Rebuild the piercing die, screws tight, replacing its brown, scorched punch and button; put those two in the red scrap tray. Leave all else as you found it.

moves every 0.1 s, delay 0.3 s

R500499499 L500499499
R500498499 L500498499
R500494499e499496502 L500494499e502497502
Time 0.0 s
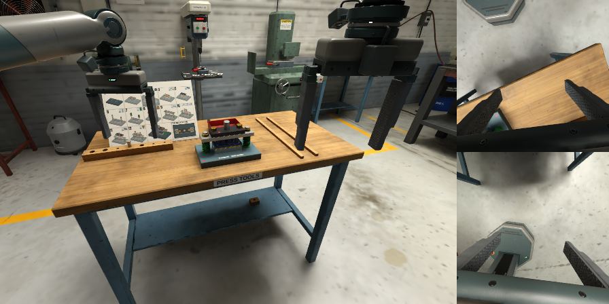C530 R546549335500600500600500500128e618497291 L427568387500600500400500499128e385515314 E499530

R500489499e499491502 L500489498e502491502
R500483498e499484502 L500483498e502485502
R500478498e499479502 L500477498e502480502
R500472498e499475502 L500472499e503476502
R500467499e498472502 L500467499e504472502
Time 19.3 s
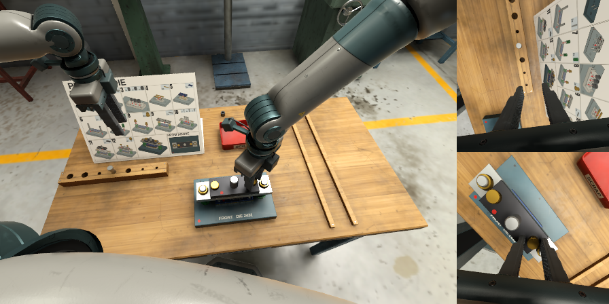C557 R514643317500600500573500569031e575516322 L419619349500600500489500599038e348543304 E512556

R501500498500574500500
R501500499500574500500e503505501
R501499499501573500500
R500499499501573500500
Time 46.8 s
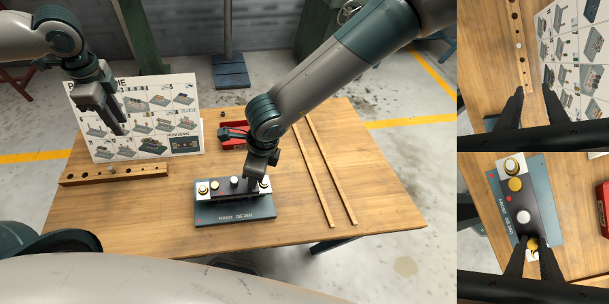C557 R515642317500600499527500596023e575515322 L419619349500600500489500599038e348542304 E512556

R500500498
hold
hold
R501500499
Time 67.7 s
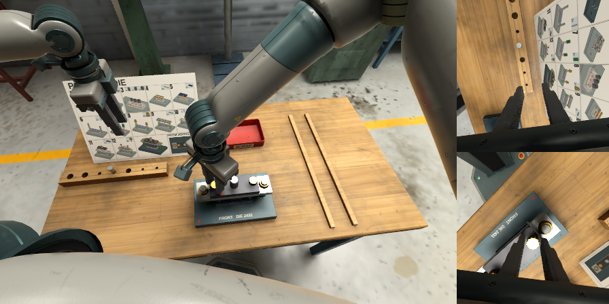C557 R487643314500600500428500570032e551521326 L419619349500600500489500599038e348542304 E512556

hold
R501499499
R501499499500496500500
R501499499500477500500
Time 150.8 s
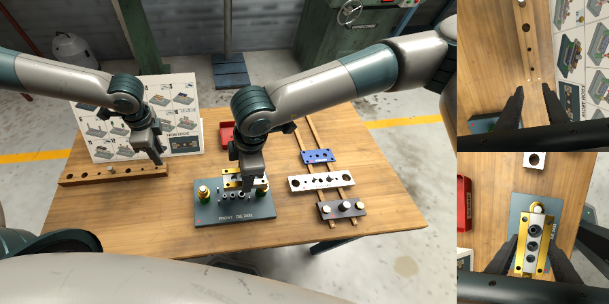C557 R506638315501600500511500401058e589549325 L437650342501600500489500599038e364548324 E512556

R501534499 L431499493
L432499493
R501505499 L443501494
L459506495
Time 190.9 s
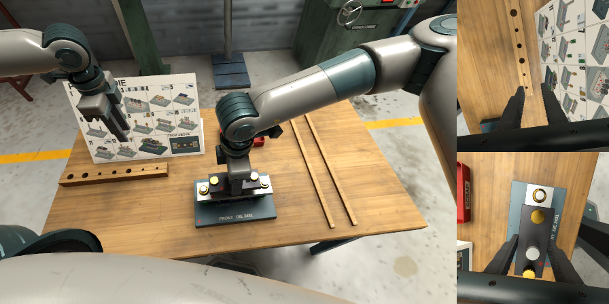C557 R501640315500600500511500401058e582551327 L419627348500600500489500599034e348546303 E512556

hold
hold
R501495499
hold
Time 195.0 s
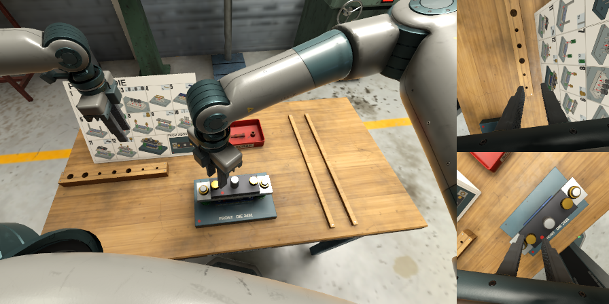C557 R488633314500600500570500428036e570545329 L419627349500600500489500599034e348545304 E512556

R501499499501439501500
R500499499500438500500e500497500
R500498499500438500500
R501499498500438500500
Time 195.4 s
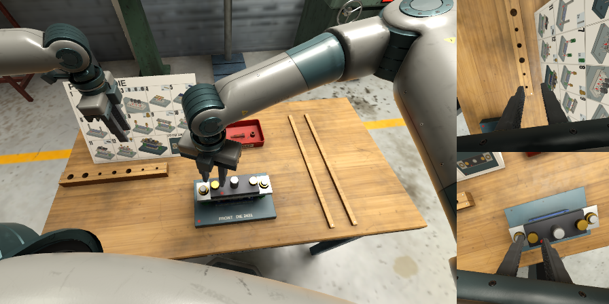C557 R487634314500600500598500478036e567545330 L419627349500600500489500599034e348544304 E512556

R501500498500438500500
R501499498500438500500
R501499499500438500500e499497500
R501499499500438500500
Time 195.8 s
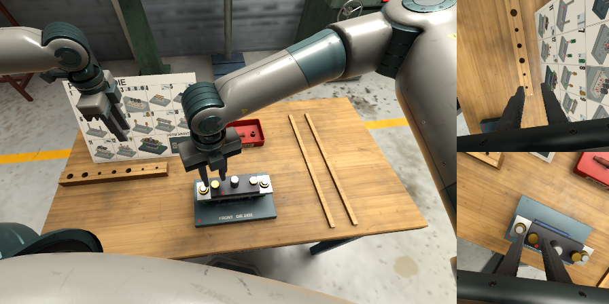C557 R487634314500600500589500546036e567544330 L419626349500600500489500599034e348544304 E512556

R501499499500448500500
R500499499501467500500
hold
hold
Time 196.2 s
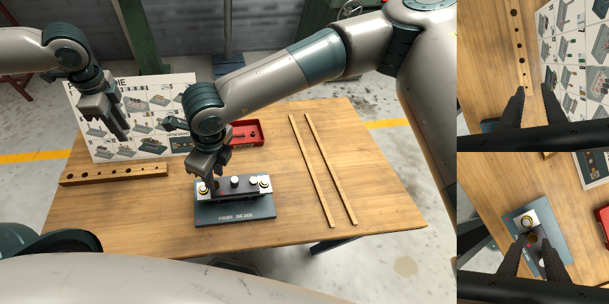C557 R487634314500600500538500592036e567543330 L419626349500600500489500599034e348544304 E512556

R501499498500499500500
hold
hold
R502510498500496500500
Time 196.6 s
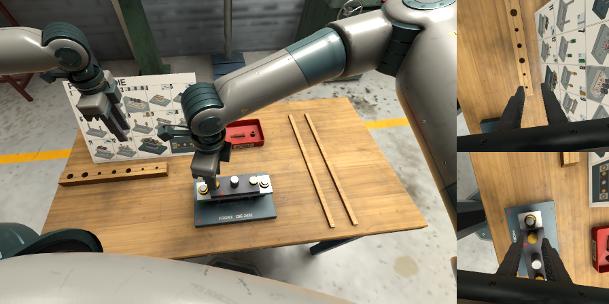C557 R487634314500600500519500598036e567543330 L419626349500600500489500599034e348544304 E512556

R502519498500492500500
R502525498500491500500
R502523499500493501500
R501515499
hold
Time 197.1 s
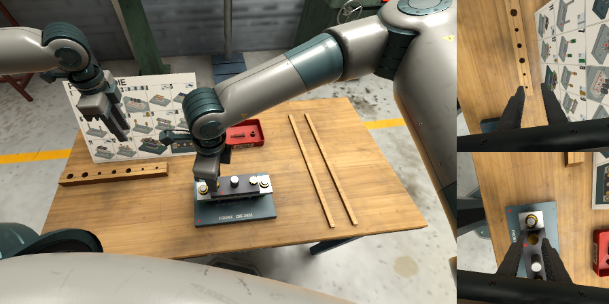C557 R487637313500600500513500599036e566545330 L419626349500600500489500599034e348544304 E512556

R501502499
R501500499500500500464
hold
hold
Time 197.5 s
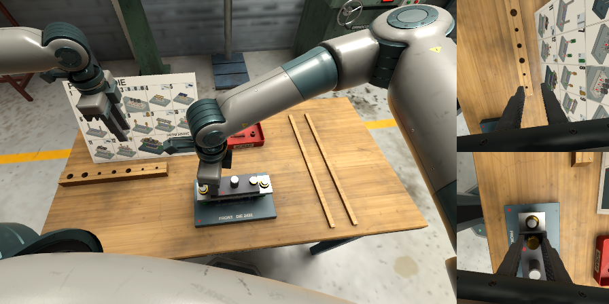C557 R487642313500600500509500600036e567549330 L419626349500600500489500599034e348544304 E512556

hold
R501499499500503500500
R501499499500523500500
R501499499500545500500
R501499499500563500500e501505500
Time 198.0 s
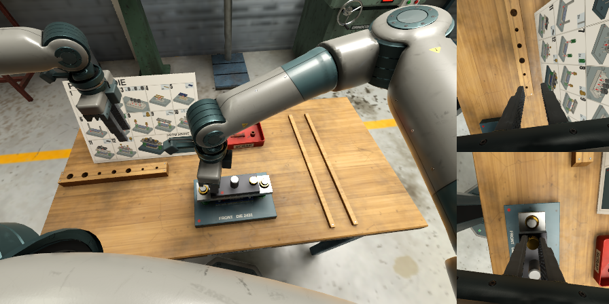C557 R487642314500600500509500600023e567549330 L419626349500600500489500599034e348544304 E512556

R501499499500570500500 Le500504501
R501499499500573500500
R501499499500573500500
R501499499500574500500
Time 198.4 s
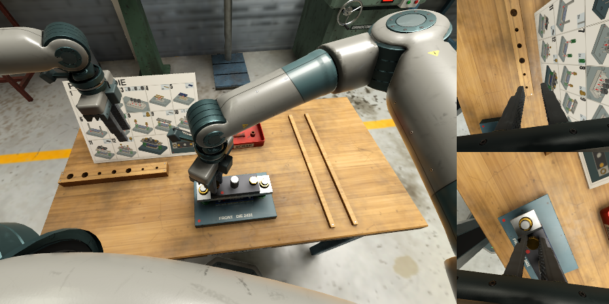C557 R487643314500600500554500584023e567551330 L419626349500600500489500599034e348545304 E512556

R501499499500574500500
R501499499500574500500
R501499499500573500500e502512499
R501499499500573500500
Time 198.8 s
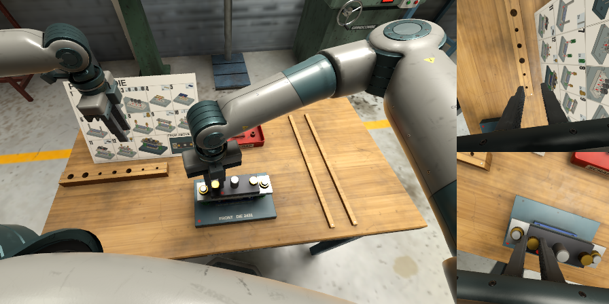C557 R487643313500600500599500517023e568554330 L419627349500600500489500599034e348546304 E512556

R501499499500574500500e502510500
R501499499500574500500 Le501501501
R501499499500574500500
R501499499500573500500
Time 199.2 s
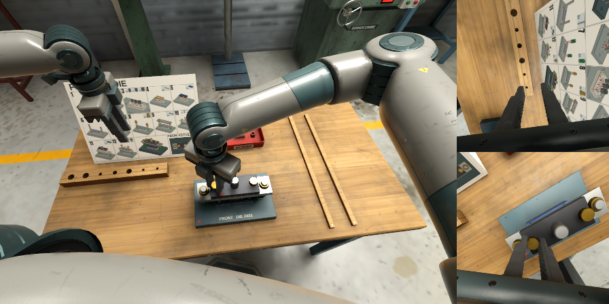C557 R487644314500600500579500439023e569559330 L419628349500600500489500599034e348546304 E512556

R502499499500574500500
R502499499500574501500
R502499499500574500500
R502499499500573500500
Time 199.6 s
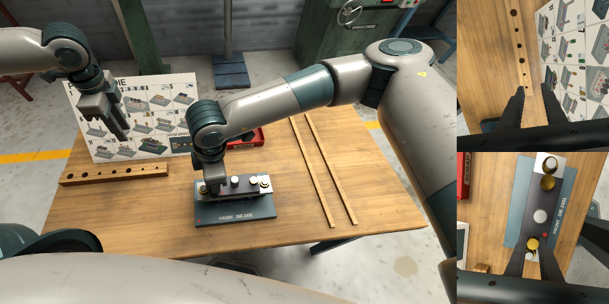C557 R487643314500600500508500400023e569561330 L419626349500600500489500599034e348545304 E512556

R501499498500573500500
R501499498500573500500
R501499498500574500500
R501499498500574500500e502516497
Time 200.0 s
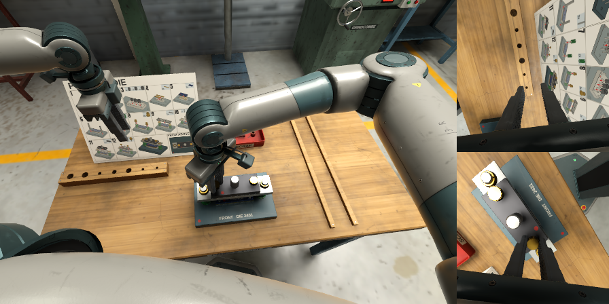C557 R487643314500600500432500427023e570566329 L419626349500600500489500599034e348545304 E512556

R501499498500574500500
R501499498500573500500
R501499498500570500500
R501499498500551500500
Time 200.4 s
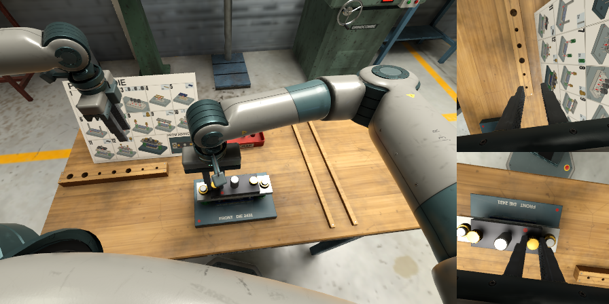C557 R487643313500600500400500501023e571572328 L419626349500600500489500599034e348545304 E512556

hold
hold
hold
hold
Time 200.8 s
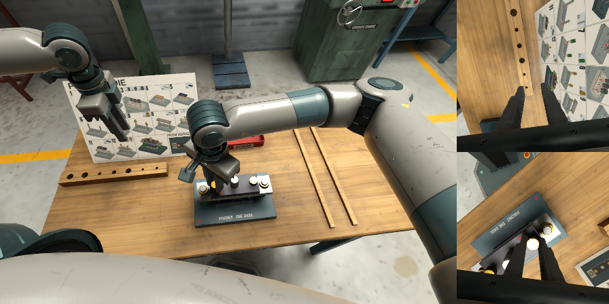C557 R487643313500600500425500566023e571578326 L419626349500600500489500599034e348545304 E512556

hold
R501499498500500500510
R501499498500500500509
hold
hold
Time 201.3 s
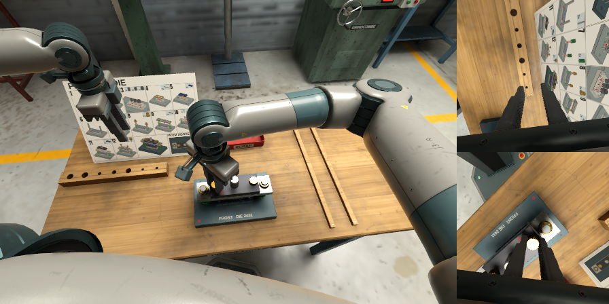C557 R487643314500600500428500569023e571579326 L419626349500600500489500599034e348545304 E512556

R501499499500488500500
R501499499500467500500
R501499499500446500500
R500499499501434501500e501479505
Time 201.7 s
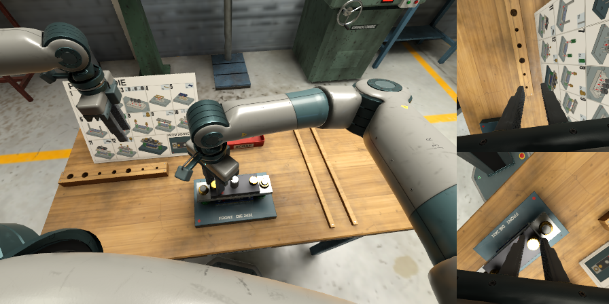C557 R487643313500600500428500569032e571579326 L419626349500600500489500599034e348545304 E512556

R500499499500429501500
R501499499500428500500
R501498499500428500500
R501498499500428500500
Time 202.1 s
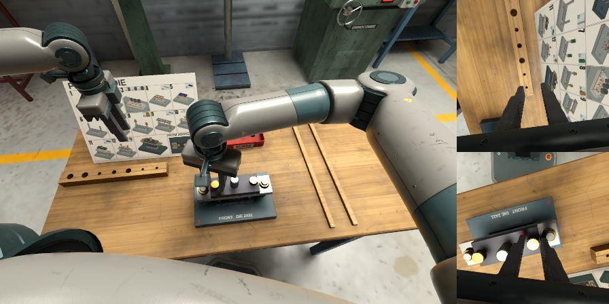C557 R487643313500600500402500519032e571575327 L419626349500600500489500599034e348545304 E512556

R501499498500428500500
R501499498500428500500
R501499499500428501500
R501499499500428501500
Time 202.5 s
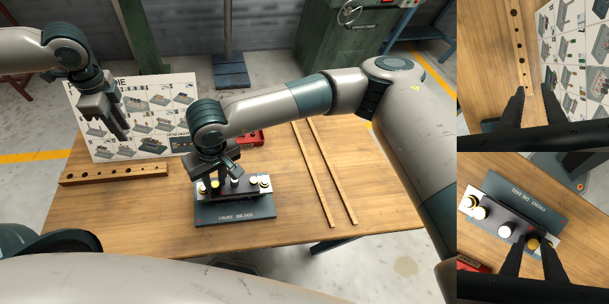C557 R487642314500600500419500442032e570568329 L419626349500600500489500599034e348545304 E512556

R501499499500428500500
R501499499500428500500e498483502
R500499498500428500500
R501499499500428500500
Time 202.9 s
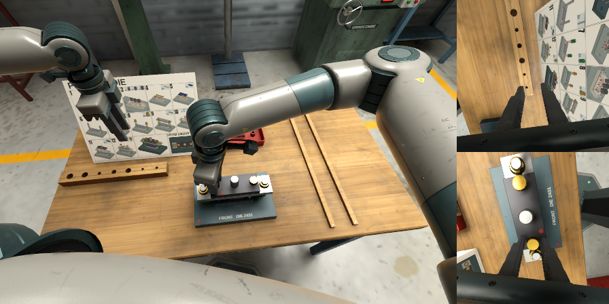C557 R487642314500600500487500401032e570564329 L419626349500600500489500599034e348545304 E512556

R500499498500428500500
R501499499500428500500
R501499499500428500500
R501499499500428500500
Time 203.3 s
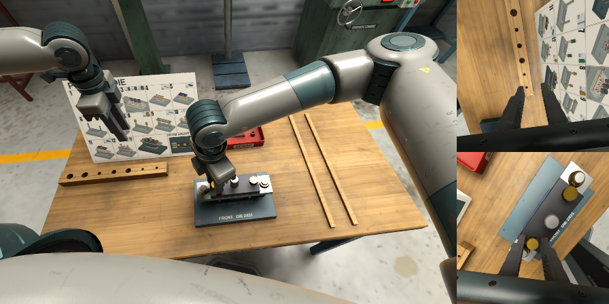C557 R487642313500600500563500422032e569559330 L419626349500600500489500599034e348545304 E512556

R501499499500428500500
R501499499500428500500
R501499499500428500500e495489500
R501499498500428500500
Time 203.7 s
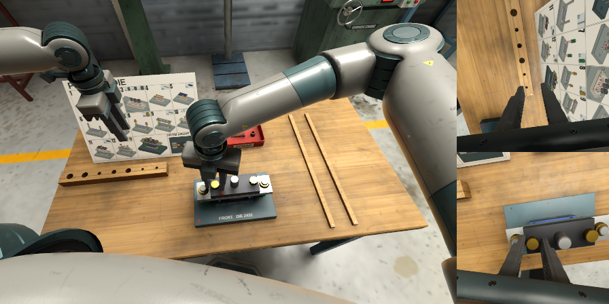C557 R487642314500600500600500492032e568555330 L419626349500600500489500599034e348545304 E512556

R501499498500428500500
R501499499500427500500
R500499499500440500500
R500499499500461500500
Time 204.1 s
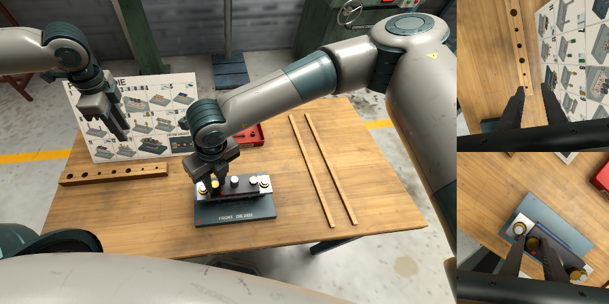C557 R487642314500600500574500567032e567552330 L419626349500600500489500599034e348545304 E512556

hold
hold
hold
hold
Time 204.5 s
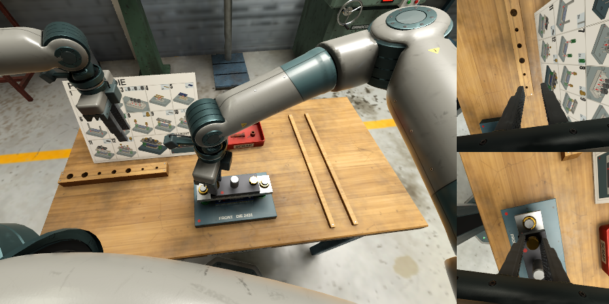C557 R487642314500600500521500598032e566550330 L419626349500600500489500599034e348545304 E512556

R501499499501500500468
hold
hold
hold
hold
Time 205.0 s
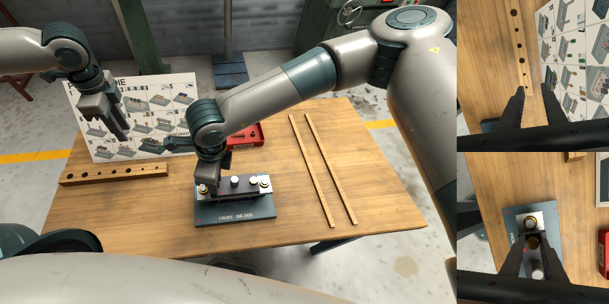C557 R487642314500600500519500598032e566550330 L419626349500600500489500599034e348545304 E512556

hold
R501499499500504500500
R501499499500523500500e500502500
R501499499500546500500
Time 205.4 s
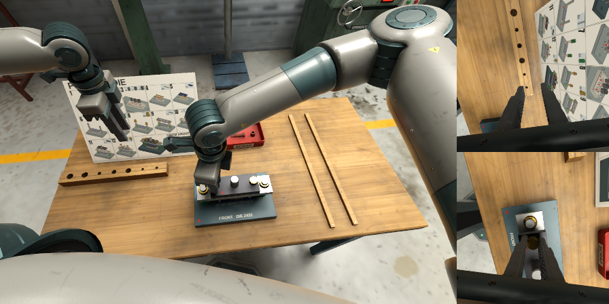C557 R487642314500600500519500598023e566549330 L419626349500600500489500599034e348545304 E512556

R501499499500563501500
R501499499500571501500
R501499499500573500500e503509500
R501499499500573500500
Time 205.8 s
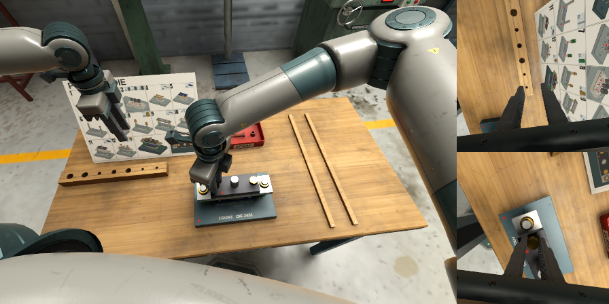C557 R487642314500600500547500588022e566550330 L419626349500600500489500599034e348545304 E512556

R501499499500573500500
R501499498500573500500
R501499499500574500500
R501499499500574500500
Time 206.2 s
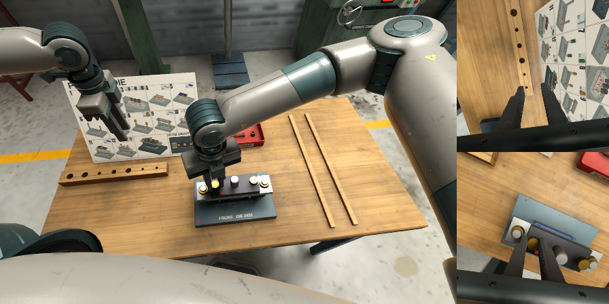C557 R487642314500600500596500527022e567553330 L419626349500600500489500599034e348545304 E512556

R501499499500574500500
R501499499500574500500e502511499
R501499499500574500500
R501499499500573500500
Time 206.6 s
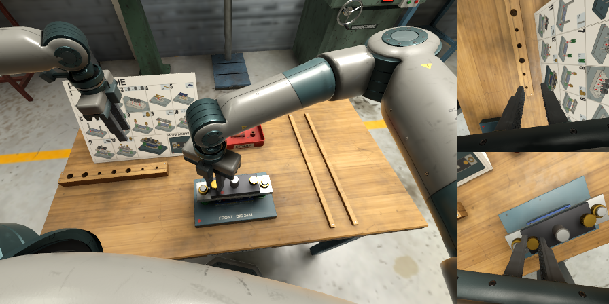C557 R487642314500600500585500447022e568557330 L419626349500600500489500599034e348545304 E512556

R501499499500573500500
R501499499500573500500
R501499499500574500500
R501499499500574500500
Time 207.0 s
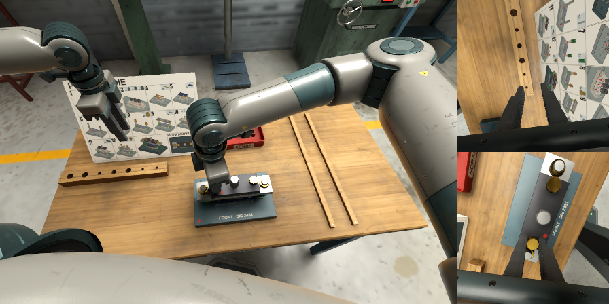C557 R487642314500600500518500402022e569561330 L419626349500600500489500599034e348545304 E512556

R501499499500574500500
R501499499500574500500e501513498
R501499499500574500500
R501499499500573500500
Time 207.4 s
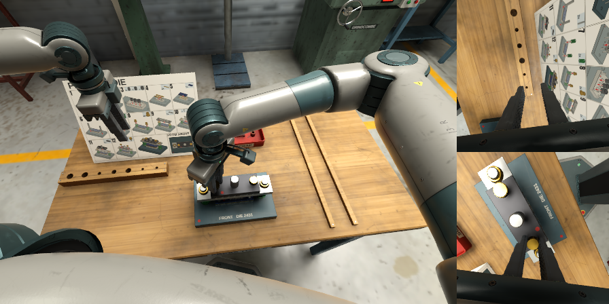C557 R487642314500600500440500420022e570566329 L419626349500600500489500599034e348545304 E512556

R501499499500573500500
R501499499500573500500
R501499499500574500500
R501499499500570500500
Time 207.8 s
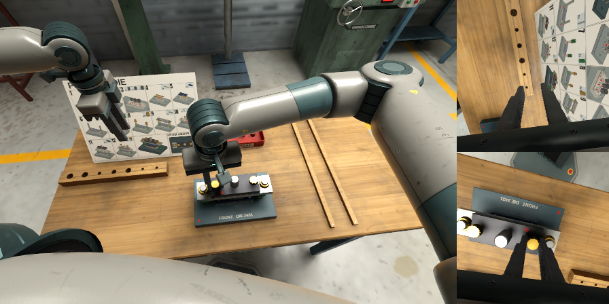C557 R487642314500600500400500490022e571570328 L419626349500600500489500599034e348545304 E512556

R501499499500551500500
hold
R501499499500511500500
hold
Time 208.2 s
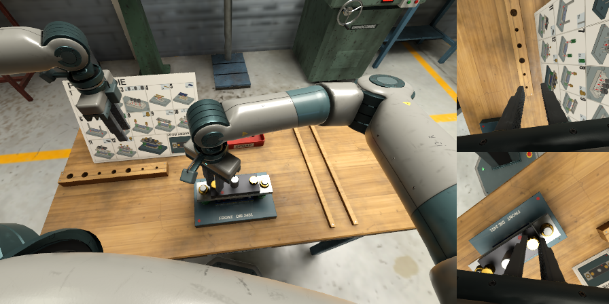C557 R487642314500600500424500565022e571577327 L419626349500600500489500599034e348545304 E512556

hold
hold
R501499499500500500510
R501499499500500500509
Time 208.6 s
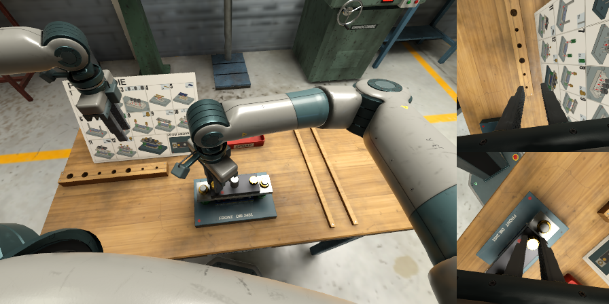C557 R487642314500600500436500577022e571579326 L419626349500600500489500599034e348545304 E512556

hold
hold
R501499498500487500500
R501499498500465500500
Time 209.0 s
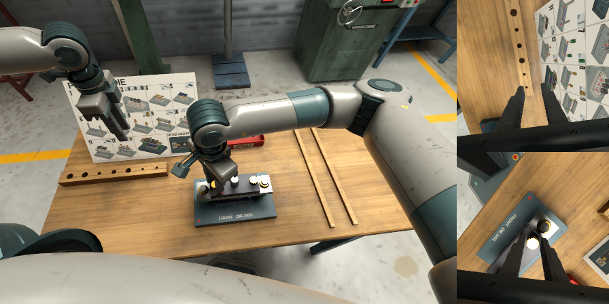C557 R487642314500600500436500577031e571579326 L419626349500600500489500599034e348545304 E512556

R501499498500445500500e500483504
R501499499500433500500
R501499499500428500500
R501499498500427500500
R500499498500426501500
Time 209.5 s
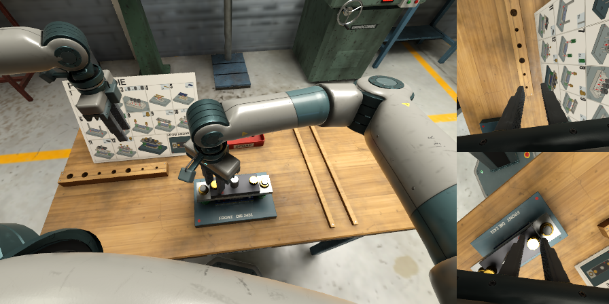C557 R487642314500600500416500555031e571576327 L419626349500600500489500599034e348545304 E512556

R501499499500426501500
R500499499500426501500e499481503
R501499499500427500500
R501498499500427500500
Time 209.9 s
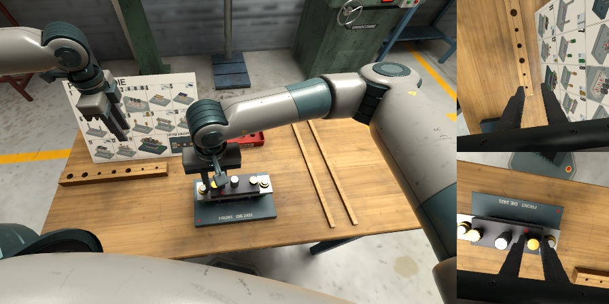C557 R487643313500600500403500477031e570570328 L419626349500600500489500599034e348545304 E512556

R501499498500427500500
R501499499500426500500
R500499498500426500500
R501499499500426500500
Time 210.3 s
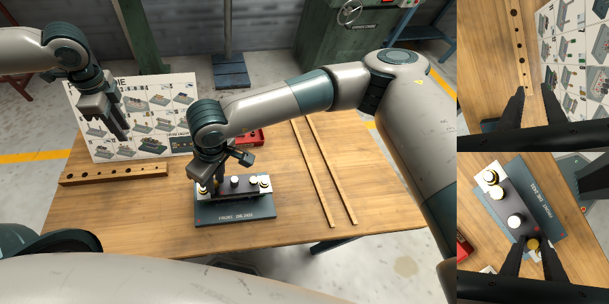C557 R487642314500600500451500413031e570564329 L419626349500600500489500599034e348545304 E512556

R501499499500427500500
R501499499500427500500e497486501
R501499499500427500500
R501499499500426500500
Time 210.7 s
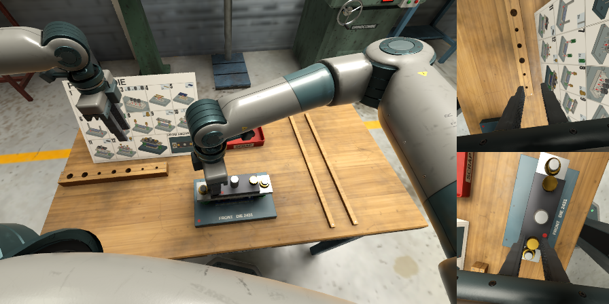C557 R487642314500600500532500405031e569560330 L419626349500600500489500599034e348545304 E512556

R501499498500426500500
R501499498500426500500
R501499499500427500500
R501499499500427500500
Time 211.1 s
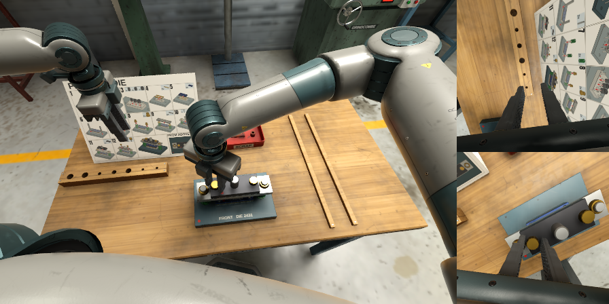C557 R487643314500600500591500459031e568556330 L419626349500600500489500599034e348545304 E512556

R500499499500427500500
R500498498500426500500e495489500
R501499498500426500500 Le502500502
R501499499500438500500
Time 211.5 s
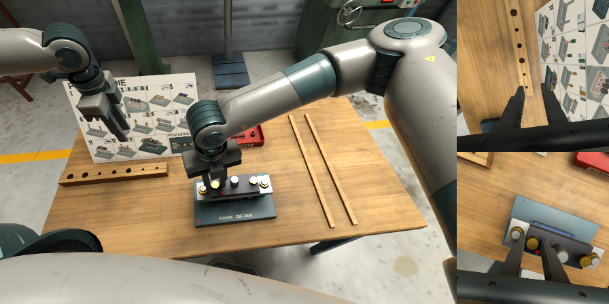C557 R487643314500600500592500540031e567553330 L419627349500600500489500599034e348545304 E512556

R501498499500461500500
R501499499
hold
hold
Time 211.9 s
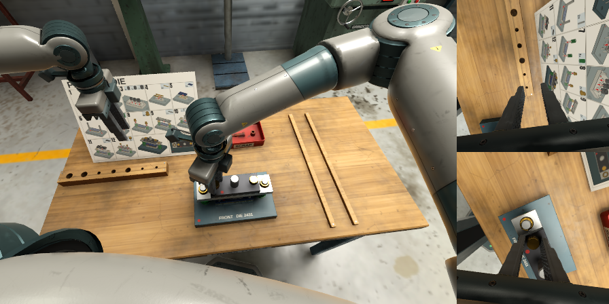C557 R487642313500600500534500594031e566549330 L419626349500600500489500599034e348544304 E512556

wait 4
R500500498
hold
hold
R501499499500500500469
hold
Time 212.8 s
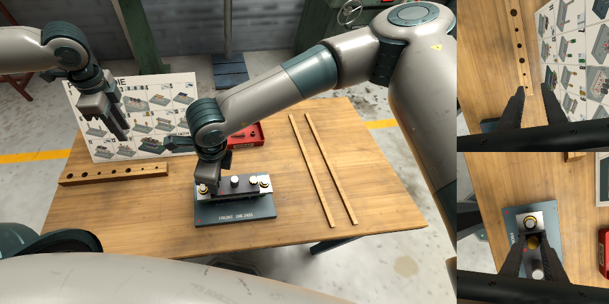C557 R487642314500600500519500598031e566548330 L419626349500600500489500599034e348544304 E512556

R501499498
hold
R501499498500512500500
R501499498500534500500
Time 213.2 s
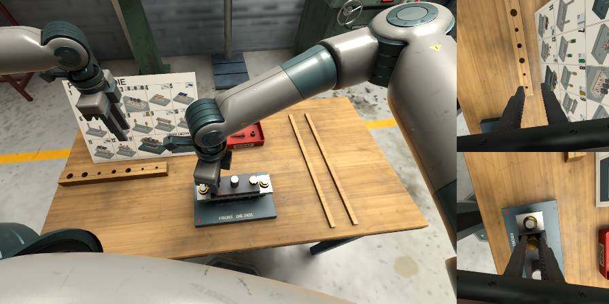C557 R487642313500600500519500598023e566548330 L419626349500600500489500599034e348544304 E512556

R501499498500555500500
R501499498500567500500
R501499498500572500500
R501499498500573500500
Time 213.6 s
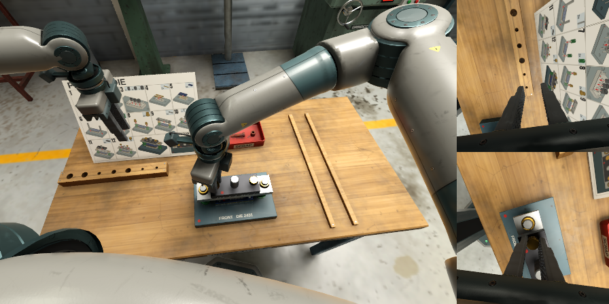C557 R487642313500600500539500592023e566549330 L419626349500600500489500599034e348544304 E512556

R501499498500574500500e503508500
R501499498500574500500
R501499498500574500500
R501499498500573500500
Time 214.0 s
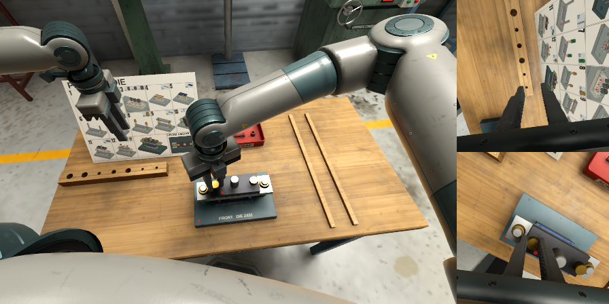C557 R487642313500600500593500537023e567552330 L419626349500600500489500599034e348544304 E512556

R501499498500573500500
R501499498500574500500
R500499498500574500500
R500499498500574500500
